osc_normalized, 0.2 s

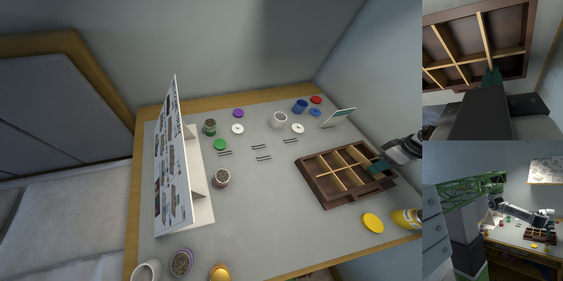R 564 -422 67, -10 -1 -99, 7 -100 0, 4. Base. Head -12 58. Camera 510 181 540, 52 -11 -85, -21 -98 0

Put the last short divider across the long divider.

[0.002, -0.003, -0.001, 0.000, 0.000, 0.000, 1.00, 0.000, 0.000, 0.000, 0.000, 0.000]
